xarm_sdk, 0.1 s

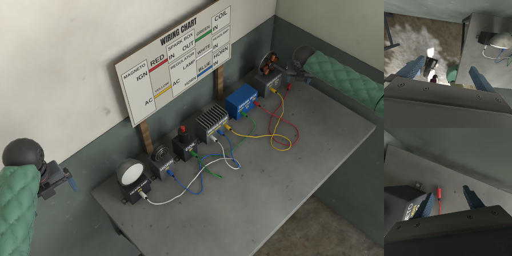R 889 -657 57, 21 -27 -94, -76 -64 1, 70. L 821 420 353, 0 0 -100, 0 -100 0, 110. Base. Camera 165 377 1288, 52 -33 -79, -60 -80 -6
right.set_servo_cartesian([889.3, -657.2, 56.6, 179.5, -19.9, -49.7])
right.set_gripper_position(544)
left.set_servo_cartesian([821.3, 420.2, 352.7, 180.0, 0.1, 0.0])
left.set_gripper_position(850)
base.move(0.0, 0.0, 0.0)

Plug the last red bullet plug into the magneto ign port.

right.set_servo_cartesian([890.4, -655.5, 51.3, 179.6, -20.1, -49.4])
left.set_servo_cartesian([821.3, 420.2, 352.6, 179.9, 0.1, 0.0])
